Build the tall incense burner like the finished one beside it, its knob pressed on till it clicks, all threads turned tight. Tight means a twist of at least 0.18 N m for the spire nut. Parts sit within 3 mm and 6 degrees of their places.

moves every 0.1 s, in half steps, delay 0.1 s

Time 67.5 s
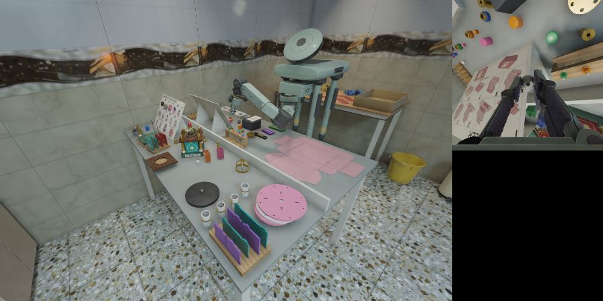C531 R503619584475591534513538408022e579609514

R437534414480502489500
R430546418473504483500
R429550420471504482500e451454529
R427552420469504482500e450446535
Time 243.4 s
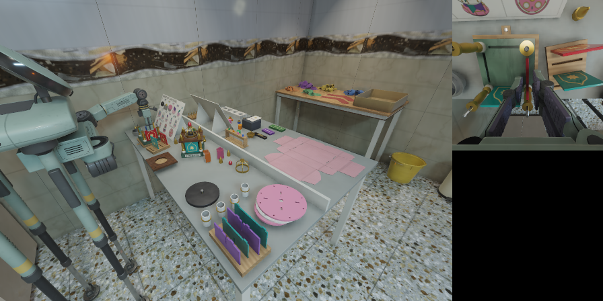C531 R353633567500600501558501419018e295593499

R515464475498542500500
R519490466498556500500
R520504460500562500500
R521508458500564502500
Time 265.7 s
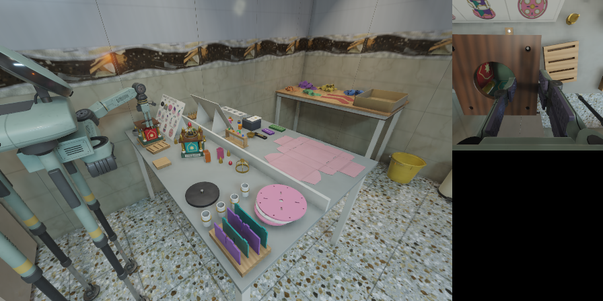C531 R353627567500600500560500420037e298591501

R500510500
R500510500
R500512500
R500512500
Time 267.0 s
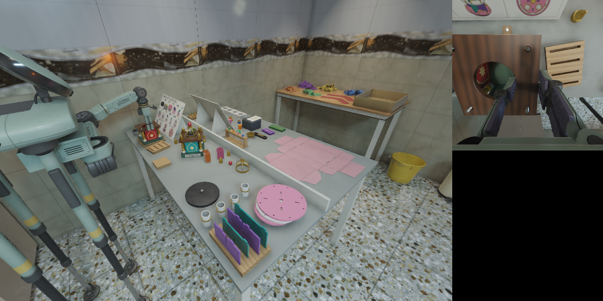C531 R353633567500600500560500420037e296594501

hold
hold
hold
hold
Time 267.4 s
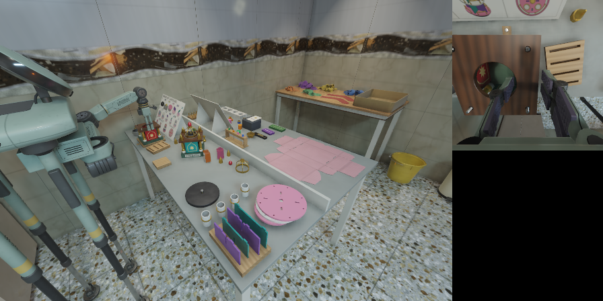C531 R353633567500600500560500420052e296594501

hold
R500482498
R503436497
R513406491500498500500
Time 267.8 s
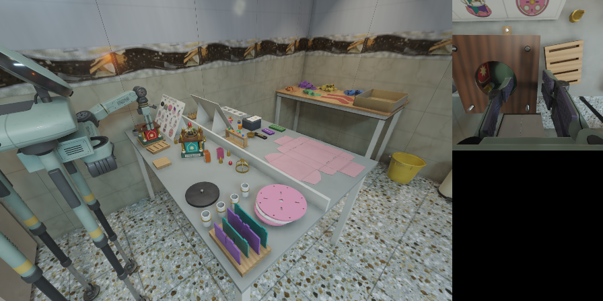C531 R353630567500600499560499420052e296594501

R533414475
R554444458500498500487
R575472439500496502500
R591488426500496502500
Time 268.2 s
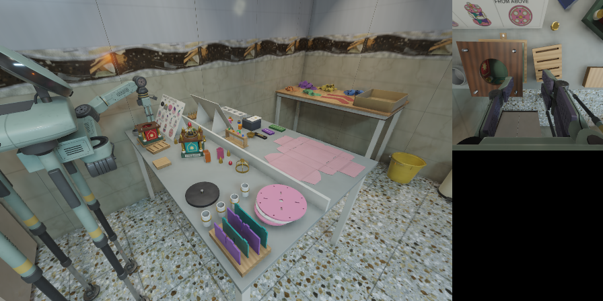C531 R362614560500600500561500421048e301585500

R593496425498496500500e526494513
R596498423498494500500e531498518
R596498423498494500500e539492518
R596496421498496500500e546494522
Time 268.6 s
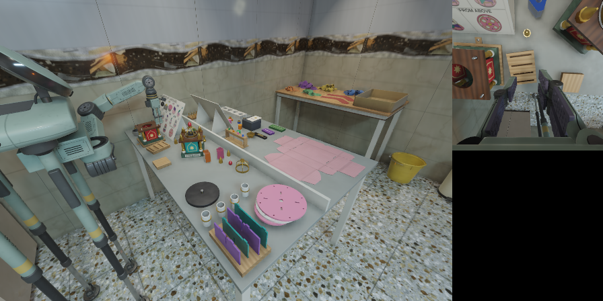C531 R382613543499600500564500423039e307582502

R593496425498496500500e552494521
R596498423498496500500
R596498423498494500500
R596496423498494500500
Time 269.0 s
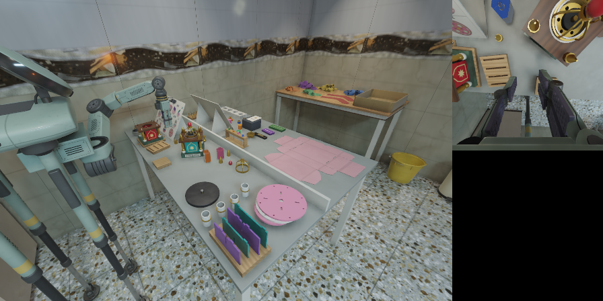C531 R403613527499600499567500425039e318580506

R596496423498496500500
R595498425498496500500e583490515
R594502429498492500500e590508519
R598510440500486500500e592504511
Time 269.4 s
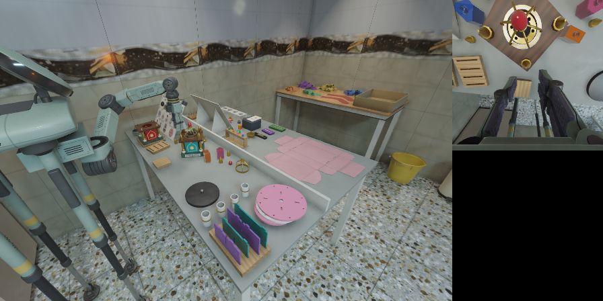C531 R423612510498600498570500428039e335575508

R603524452500480498500e596504506
R605534460500472498500e599522508
R606544473500466498500e598528502
R608552480502462499500e601518491
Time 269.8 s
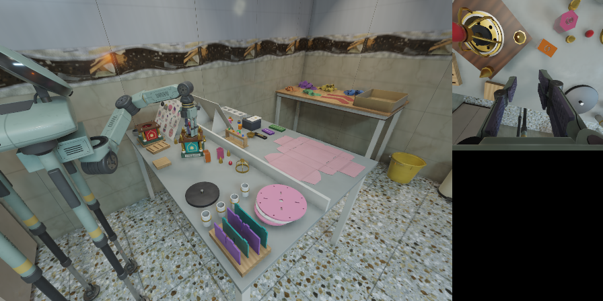C531 R443616500498600498579500439039e356577510

R608552480502460499500
R610552480503460497500
R605554483503462497500
R595558485503466497500
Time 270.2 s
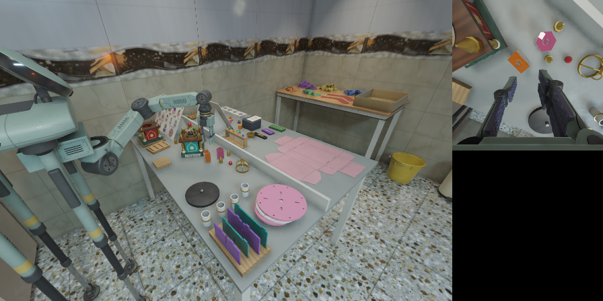C531 R469629494499600499595501468039e379581506

R573568489501472496500
R549572494501482496500
R523560500500492498500
R507542504
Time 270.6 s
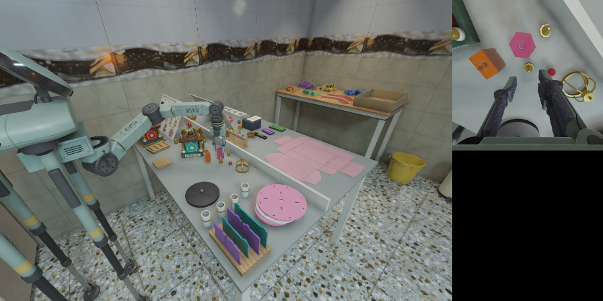C531 R483643491499600500599500484039e393587502

R501518502
hold
hold
R500530502500498500500
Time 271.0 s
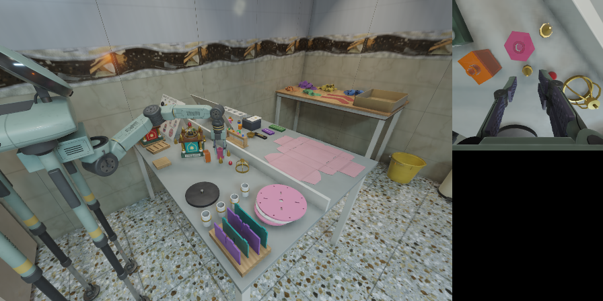C531 R483647492500600500599500485039e394590502

R499560504
R499566504
R500554502
R500534500
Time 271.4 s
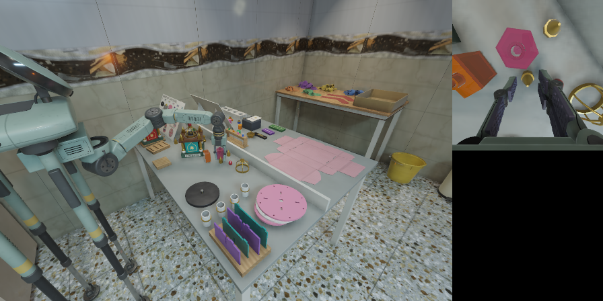C531 R483658492500600500599500486039e394594504

R500520500500500500475
R500510500
hold
hold
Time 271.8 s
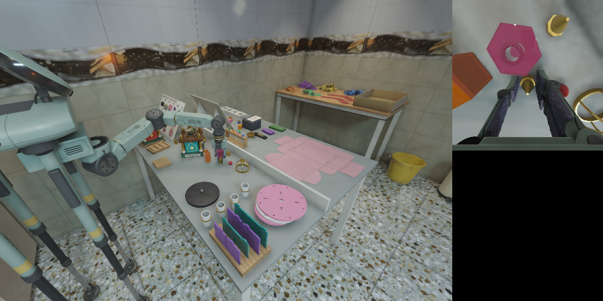C531 R483662492500600500599500486027e394597505

hold
R500448502
R498396501
R485380500502492499500
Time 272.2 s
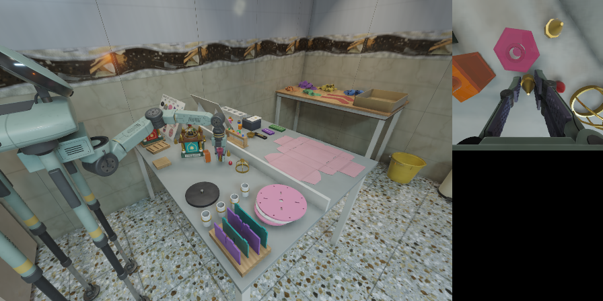C531 R483655492500600500599500486024e394595504

R468394504502482499500
R439412512502466500500e449466514
R416430514502452500500e428476525
R401440518502442499500e410484531
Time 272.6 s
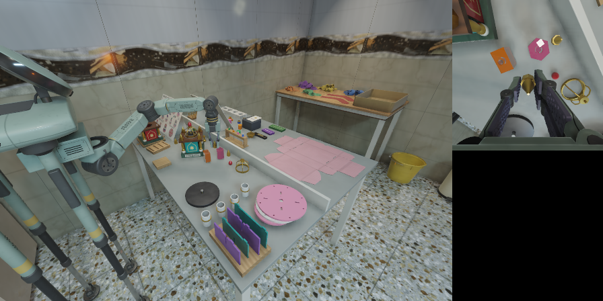C531 R474633494501600502600499505023e386584504

R394442519505438497500e403482525
R389442522505436497500e395470515
R387444521502438499500e400482512
R388452525500440498500e399492509
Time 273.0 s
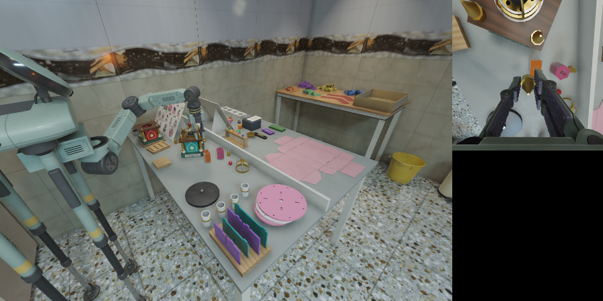C531 R454622498503600506590495543023e365579509

R392466535500446498500e397490501
R391482547499450498500e392492495
R391496555498456500500e390504493
R394506560496460499500e397512491
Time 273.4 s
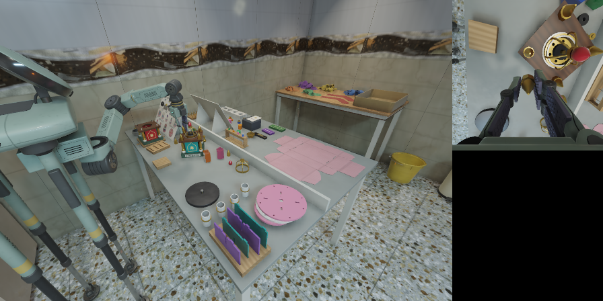C531 R427614507503600508562492578023e342577510

R393508564496460499500e399516485
R391510565496462499500e404518480
R393510564496464499500e411518476
R395508564498462501500e419516471
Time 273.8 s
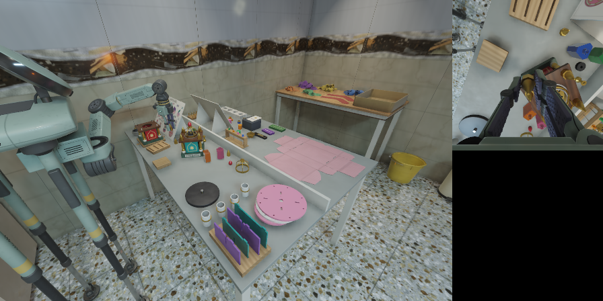C531 R404616521502600505537494593023e319580507

R393508564498462501500e426510465
R393508564498462500500e430500458
R396508562498464500500
R395508564498464500500
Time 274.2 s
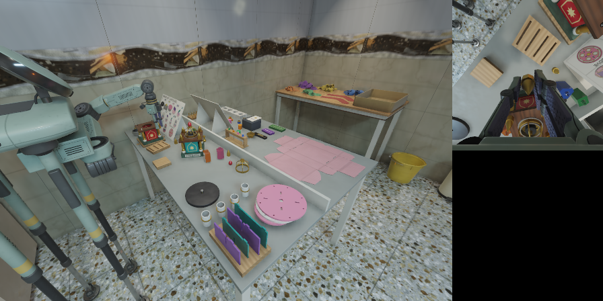C531 R381617535502600504510496599023e302583500

R395510564498462501500
R393510564498462501500
R396508560498464500500
R405512557498468500500
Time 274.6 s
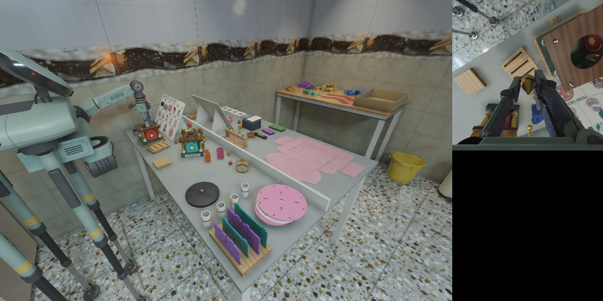C531 R358619549501600501482499598023e292584493

R419518550500472502500
R444522535500480502500
R470520519500488502500
R490512508
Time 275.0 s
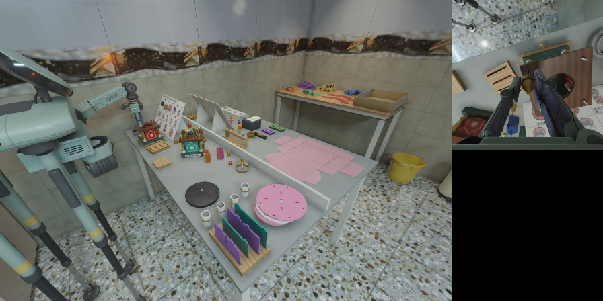C531 R343623558501600500464500593023e288587490

hold
hold
hold
R500512498e494514500
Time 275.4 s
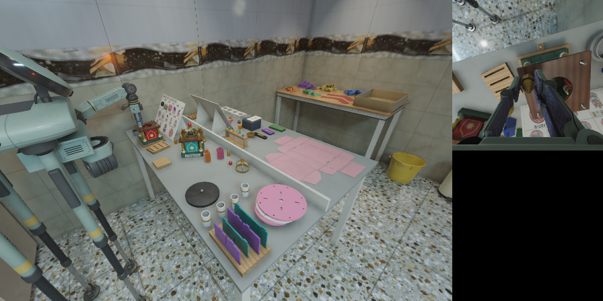C531 R342624559500600500463500593023e288587490

R500522498
R500522500
R500516500
R500510500
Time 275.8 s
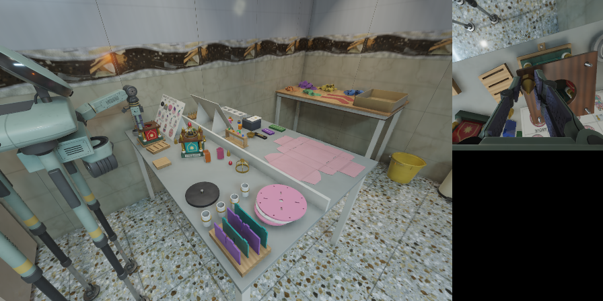C531 R342628559500600500463500593023e287590490

R500506500500508500500
R500502500502546500500
R500502500500590500500
R500502500500610500500e499500498
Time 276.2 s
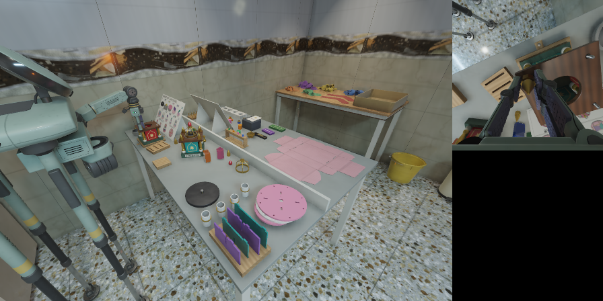C531 R342629559500600500476500597023e286591491

R500502500500614500500
R500502500500612500500e498502500
R500502500500612500500e497496495
R500502500500614500500
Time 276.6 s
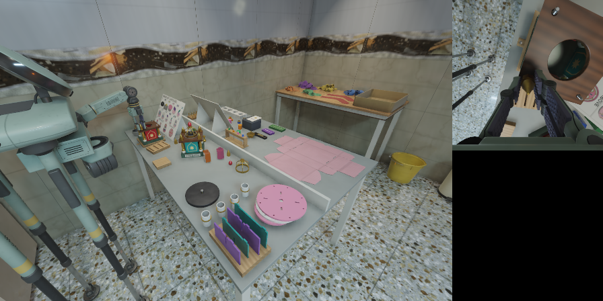C531 R342630559500600500564500577023e286592491

R500502500500614500500e499500498
R500502500500614500500e500496498
R500502500500614500500
R500502500500612500500e500500500
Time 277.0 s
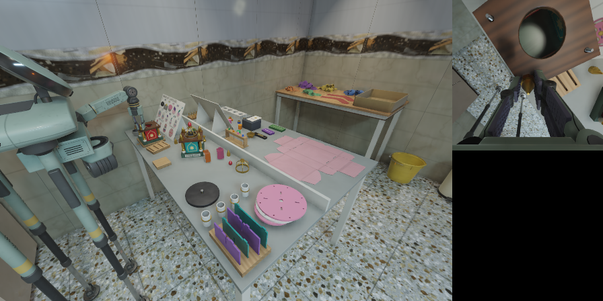C531 R342630559500600500600500503023e286591491

R500502500500614500500e500494498
R500502500500614500500
R500502500500614500500e500500500
R500502500500612500500e500494498
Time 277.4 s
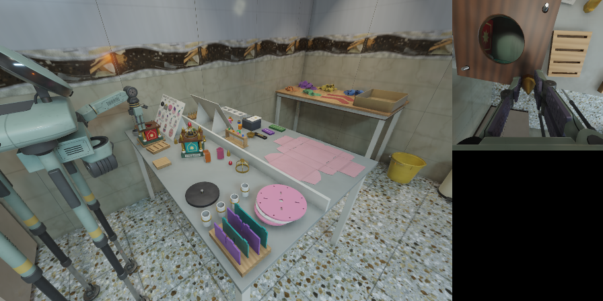C531 R342630559500600500568500427023e287592491

R500502500500612500500
R500502500500612500500e500500500
R500502498500614500500e499498498
R500502498500614500500
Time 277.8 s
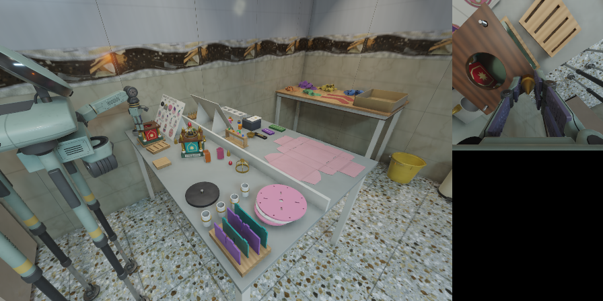C531 R342630559500600500491500400023e287591491

R500502498500612500500e498502500
R500502498502614500500e499492496
R500502498502614500500
R500502498500612500500e499500498
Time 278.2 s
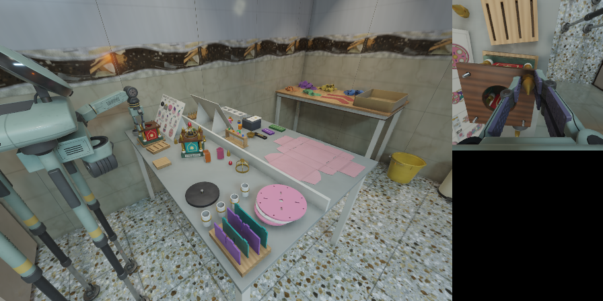C531 R342630559500600500426500433023e287591491

R500502498500612500500e499492496
R500502498500612500500
R500502498500606500500
R500502500500566500500
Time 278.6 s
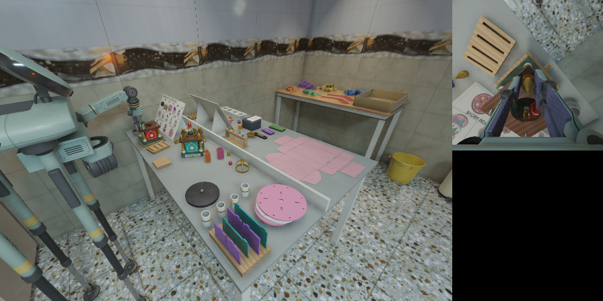C531 R342630559500600501402500520023e286592491

hold
R500502500
hold
R500502500500500500510
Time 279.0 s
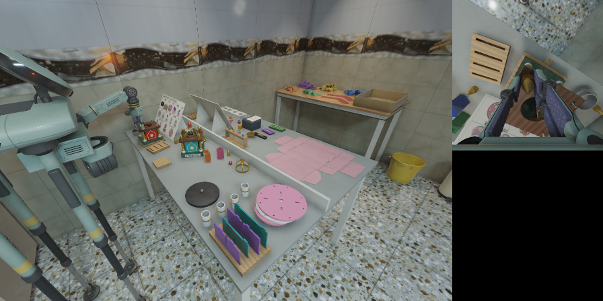C531 R342630559500600501408500539023e286594492

hold
hold
hold
R500500500500492500500
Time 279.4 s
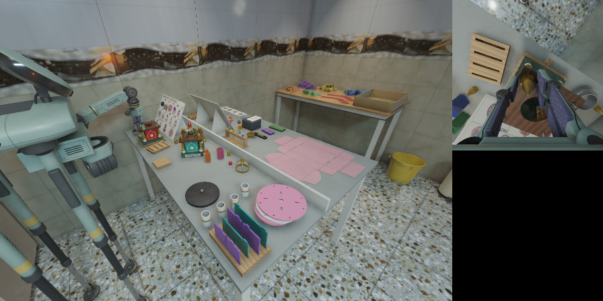C531 R342630559500600501408500539033e286594492

R500500500500452500500
R500500500500410500500
R500500500500392500500
R500500500498388500500
